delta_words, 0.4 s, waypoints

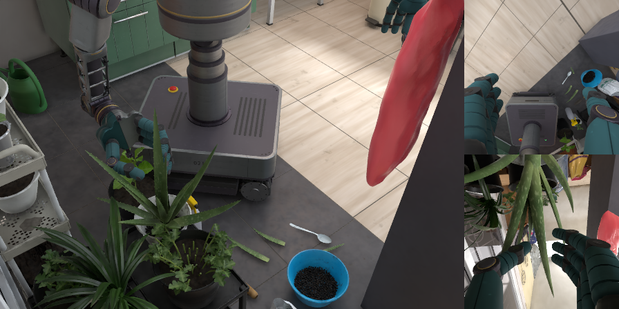R -228 920 925, 59 5 -80, 80 -9 59, 50, tips 0 -41 232, 37 38 234, 0 38 234, -37 38 235. L 590 842 1458, 0 100 0, -13 0 -99, 202, tips 0 120 232, 37 -117 234, 0 -117 234, -37 -117 234. Camera 1582, 0 69 73, 100 0 0

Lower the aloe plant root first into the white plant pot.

R left 40 up 20 away 60 tipaway 6 ccw 1 tipleft 5 open 1t500500500i500500500m500500500r500500500 L right 0 tipaway 0
